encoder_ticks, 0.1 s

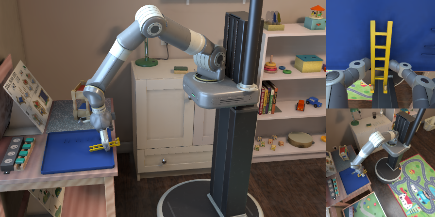R joints -25 54 -29 104 24 48 58, 556 9 33, -14 -2 -99, -10 -99 3, 33, tips 0 -31 176, 30 121 161, 0 25 178, -30 119 162. Torso joints 772. Base. Camera 736 1561 933, -25 -87 -42, -96 28 1
1767,2662,1716,3226,2318,2590,2707,33,0,-31,176,30,121,161,0,25,178,-30,119,162,772,0,0,2048

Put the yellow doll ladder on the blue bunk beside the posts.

1754,2632,1700,3235,2295,2615,2710,18,0,-29,175,30,114,165,0,22,177,-30,113,165,772,0,0,2048
